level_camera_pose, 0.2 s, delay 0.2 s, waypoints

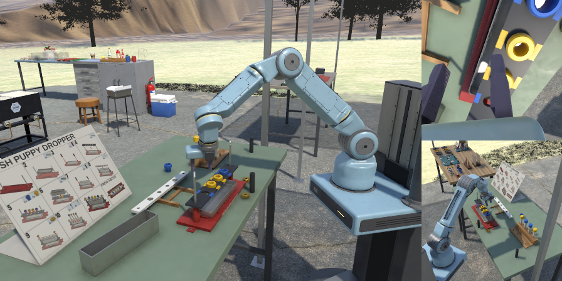R -18 466 1049, -3 96 27, 99 -1 14, 49. Camera 596, -1 33 94, 100 2 0
R495616512497596527599499514049

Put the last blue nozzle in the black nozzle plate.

R483621532495596526598499520049
